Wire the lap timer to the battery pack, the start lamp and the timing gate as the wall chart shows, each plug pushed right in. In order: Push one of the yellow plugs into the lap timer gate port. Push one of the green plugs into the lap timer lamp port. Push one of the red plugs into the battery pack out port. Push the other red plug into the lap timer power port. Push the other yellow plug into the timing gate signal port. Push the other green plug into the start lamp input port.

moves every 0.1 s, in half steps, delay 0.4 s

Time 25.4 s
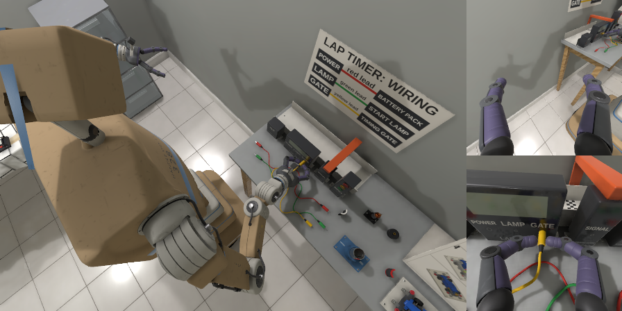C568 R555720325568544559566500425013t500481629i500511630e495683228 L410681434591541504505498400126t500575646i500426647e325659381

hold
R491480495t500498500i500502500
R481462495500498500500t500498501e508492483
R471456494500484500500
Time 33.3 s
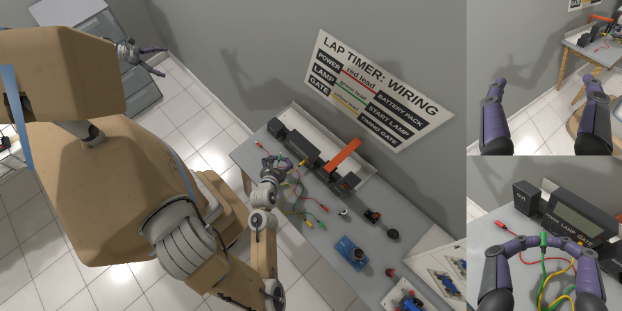C568 R531711329537548579593479469005t500487630i500510630e507671215 L410680433591541504505498400126t500575646i500426647e325659381

R518520501498540488500
R517520504498538488500
R517520508499536490500
R520516511499526492500
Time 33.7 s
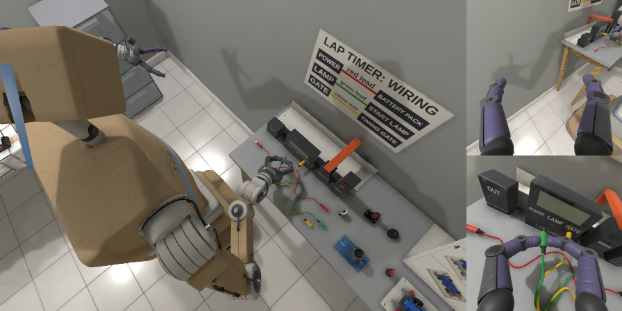C568 R536714328561545565579472445005t500488630i500510630e493682223 L410681434591541504505498400126t500575646i500426647e325658381

R520512513
R513506508498504498500t500516488i500477484
Rt500512491i500482489
Rt500509494i500488493
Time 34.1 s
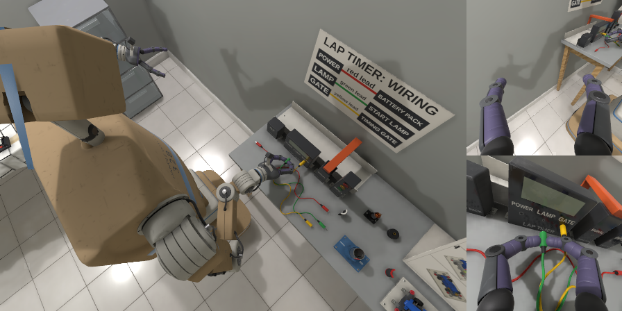C568 R540719328578541546560467427005t500488630i500510630e479689240 L410681434591541504505498400126t500575646i500426647e325659381

Rt500508495i500489494
hold
hold
hold
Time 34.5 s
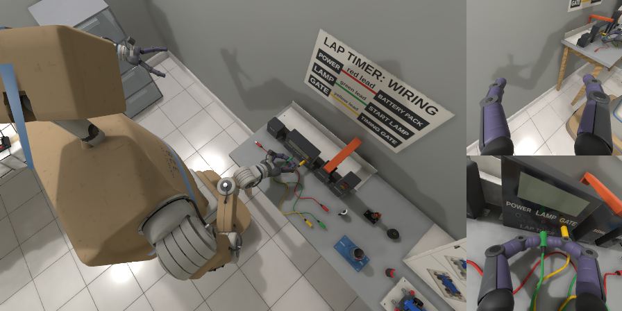C568 R543721330580541543557466426006t500487630i500510630e478690245 L410681434591541504505498400126t500575646i500426647e325659381

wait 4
R504492501498502502500
R505488505495504507500
R505490505
R507496503
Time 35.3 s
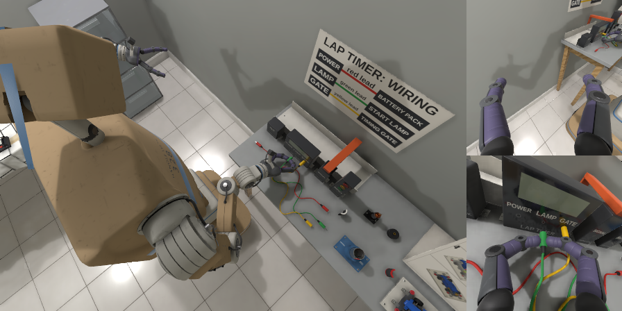C568 R543721330580541543557466426006t500487630i500510630e478690246 L410681434591541504505498400126t500575646i500426647e325659381

R507498503
R507498503
R507498503
R504498501
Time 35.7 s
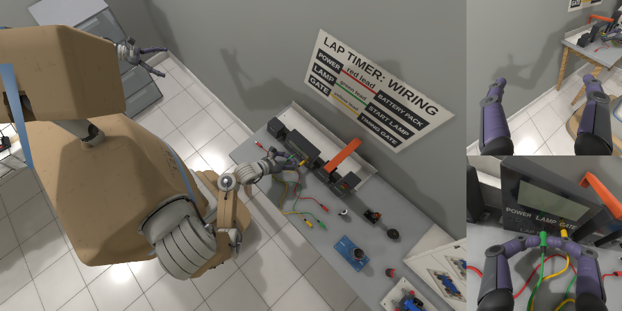C568 R544719331580544541557466425006t500487630i500510630e478690248 L410681434591541504505498400126t500575646i500426647e325659381

R504496501
hold
Rt500509494i500488494
Rt500511493i500485492
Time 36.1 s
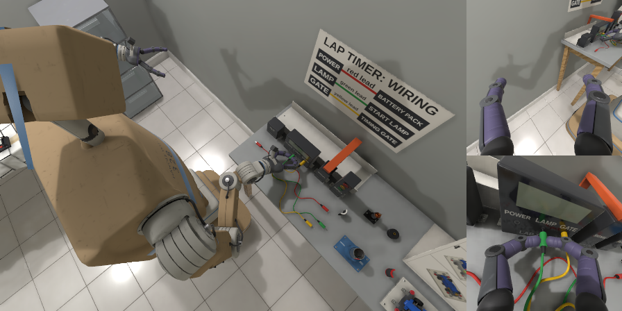C568 R545719332580544541557465426006t500487630i500510630e479689250 L410681433591541504505498400126t500575646i500426647e325659381

R502498498502500498500t500513490i500482488
R504500497505498493500t500515489i500479486
R506502499510496488500t500516488i500477484
R506502501509496491500t500517488i500476483
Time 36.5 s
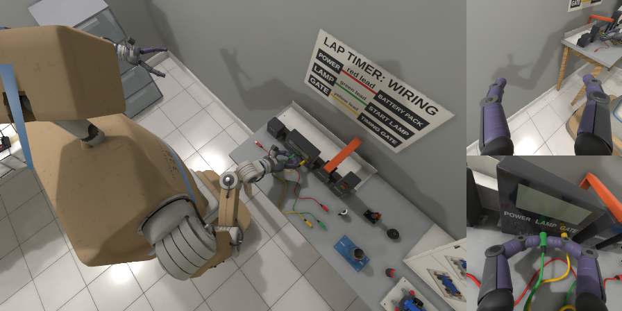C568 R545719332580544541557466426006t500487630i500510630e479689250 L410681434591541504505498400126t500575646i500426647e325659381

R508498503
R511498505
R511498507
R511496505
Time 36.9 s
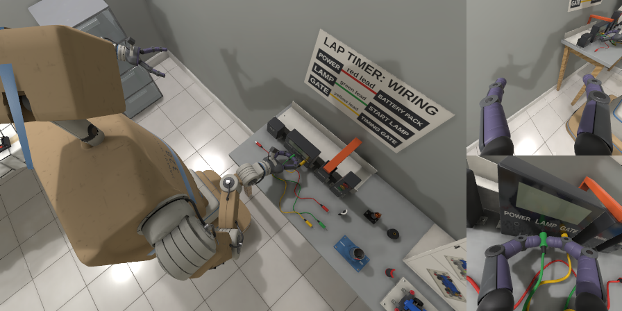C568 R546720333581538544557466425006t500488629i500510630e479689248 L410681433591541504505498400126t500575646i500426647e325659381

R513496506
R513496508
R515494508
R515494508e515498508
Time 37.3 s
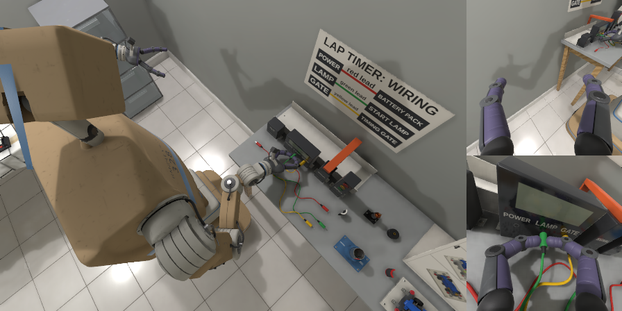C568 R546720333581537545557466425006t500488629i500510630e480689248 L410681433591541504505498400126t500575646i500426647e325659381

R515494508t500516489i500475482
R518496510
hold
R516496510
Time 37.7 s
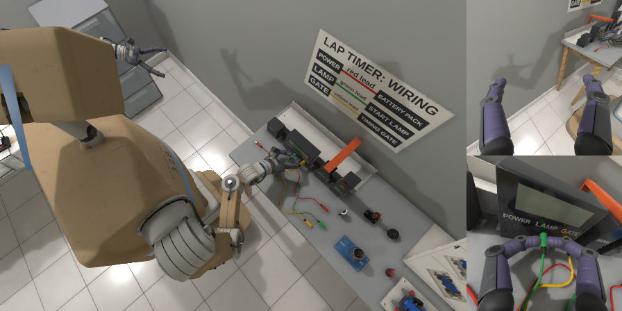C568 R547720334581537545557466425006t500488629i500510630e480689249 L410680433591540504505498400126t500575646i500426647e325659381

hold
R507496503
R504496501
R504496499
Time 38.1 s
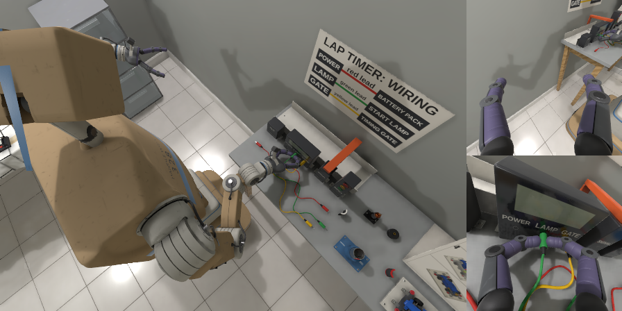C568 R548720334581537545557466425006t500487629i500510629e482689249 L410680433591540504505498400126t500575646i500426647e325659381

hold
hold
R502496498
R499496496t500513492i500480487
Rt500505497i500492496
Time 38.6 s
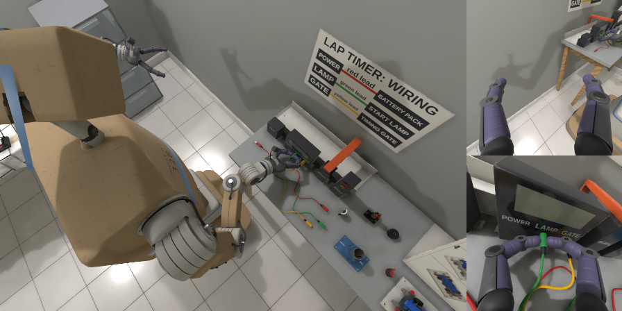C568 R548720334581537545557466425006t500488629i500510630e482689249 L410681433591541504505498400126t500575646i500426647e325659381

Rt500499500i500501500
Rt500497500i500503500
Rt500495500i500505500
Rt500495500i500507500
Rt500496500
Rt500499500
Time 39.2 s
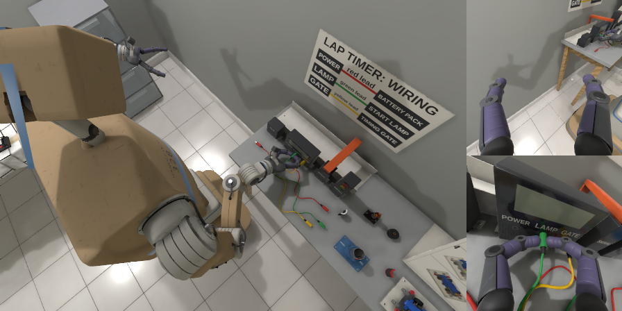C568 R548720334581537545557466425006t500487629i500510630e481689249 L410681434591541504505498400126t500575646i500426647e325659381

R500498498t500501500
Ri500500501
hold
hold
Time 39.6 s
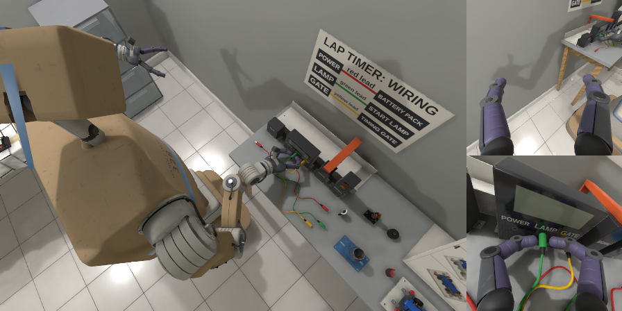C568 R548720334581537545557466425018t500481630i500516630e481689249 L410681434591541504505498400126t500575646i500426647e325659381

R489480495500498500500t500497501i500502500
R479462493500496500500
R471456494501484504500
R467460497503470508500
R464468501503462508500i500501500
R464474503503460508500
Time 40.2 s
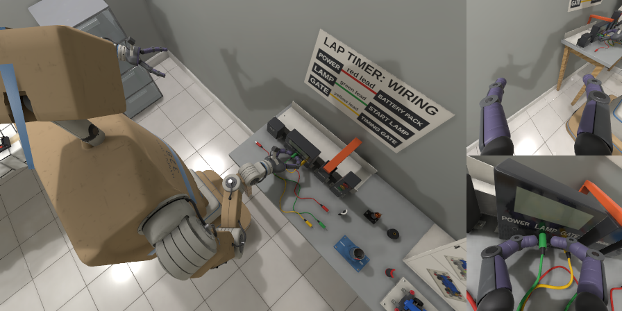C568 R548719334581537545557466425019t500482630i500517631e481689248 L410681434591541504505498400126t500575646i500426647e325659381

R464480505503462510500e559470433
R465484507501460510500
R467490509501460510500
R469492510503460510500
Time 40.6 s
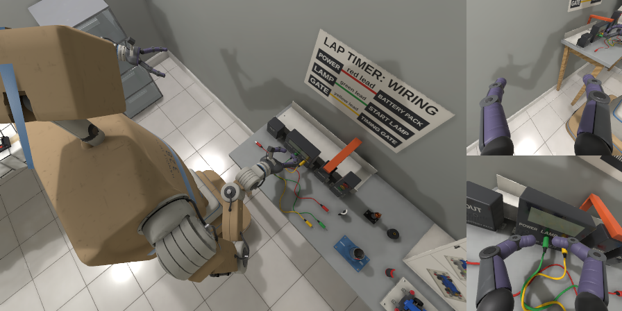C568 R540711334570540559571469437024t500479631i500520631e485688237 L410681433591541504505498400126t500575646i500426647e325659381

R469494510503460510500
R471496512501460510500
R473500512502460512500
R474504514502458512500
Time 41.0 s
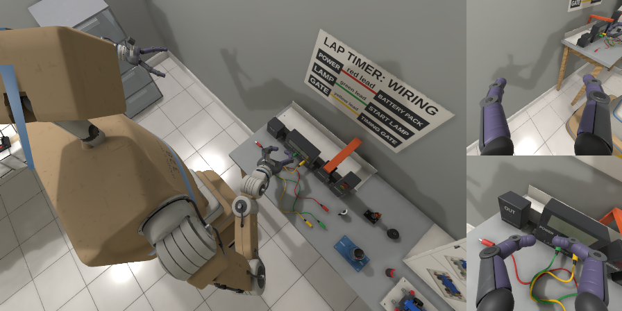C568 R533708336552543574586474455024t500479631i500520631e497681225 L410681434591541504505498400126t500575646i500426647e325659381

R474506514502458512500
R476506516502460512500
R478508515501460510500
R478510517501460510500
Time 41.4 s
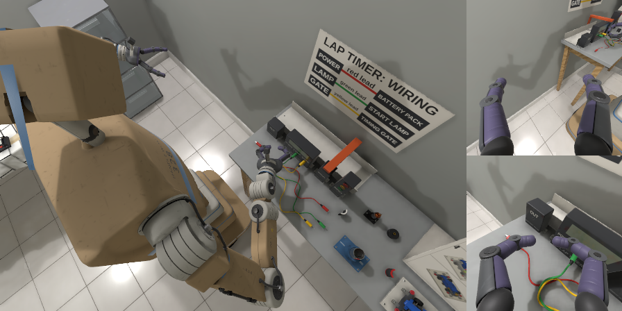C568 R525707340524544587597481483024t500479631i500520631e508673221 L410681434591541504505498400126t500575646i500426647e325659381

R480514519501460510500
R483514521501460510500
R483518521501460510500
R485522522501460510500
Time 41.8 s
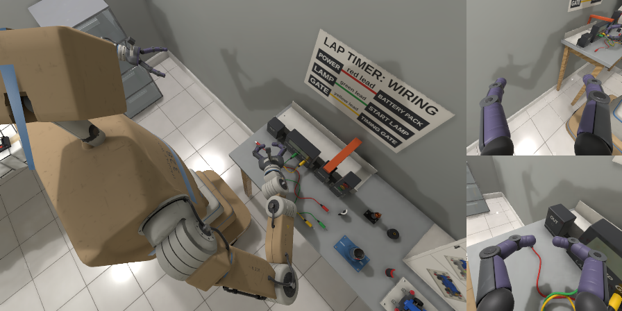C568 R519709344495543590599488511024t500479631i500520631e516669225 L410681434591541504505498400126t500575646i500426647e325659381

R487526520501462510500
R489530520501464510500
R492530513501478506500
R497526507498490500500
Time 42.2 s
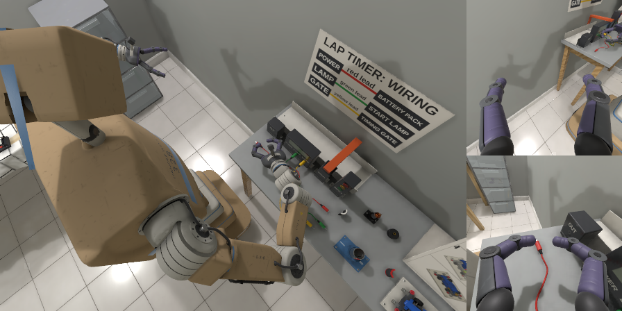C568 R514713348467541585592494539024t500479631i500520631e521667237 L410681434591541504505498400126t500575646i500426647e325659381

R498516500
hold
hold
hold
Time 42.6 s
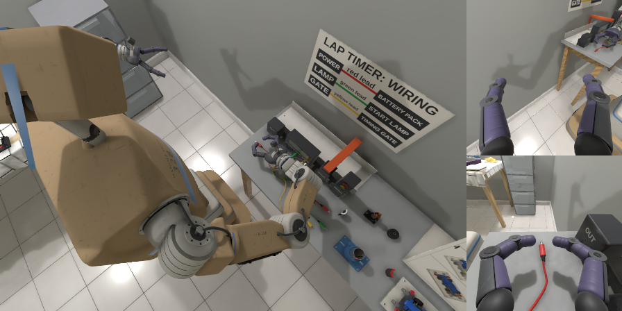C568 R511719352445537575581499559024t500479631i500520631e524663257 L410681434591541504505498400126t500575646i500426647e325659381

R499512496500502502500
R499524496
R499530496
R500526498
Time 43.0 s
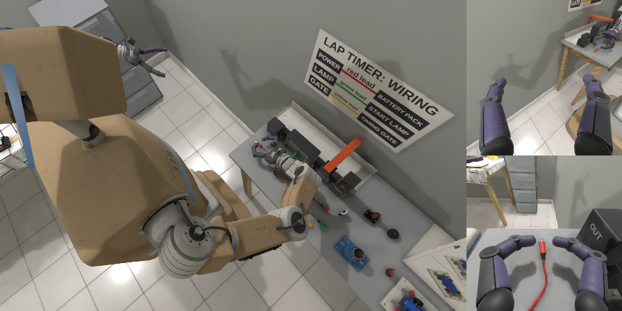C568 R511721353444538574580499561024t500479631i500520631e524663260 L410681433591541504505498400126t500575646i500426647e325659381

R499520496
R499514496
hold
hold
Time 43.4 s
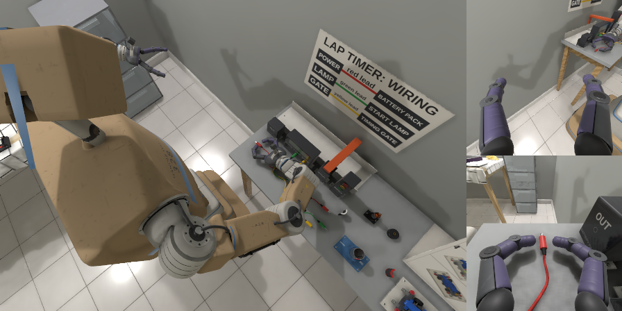C568 R511726353444537574580500560024t500479631i500520631e522664263 L410681434591541504505498400126t500575646i500426647e325659381

Rt500501500
Rt500506500i500495500
hold
Rt500505500i500495500
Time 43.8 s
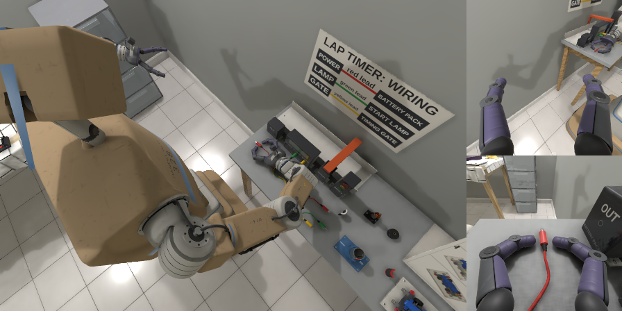C568 R511729352444537574580500560024t500479630i500520631e521664267 L410681433591541504505498400126t500575646i500426647e325659381

Rt500503500i500495500
Rt500503500i500495500
Ri500495500
Rt500504500i500495500
Rt500504500i500495500
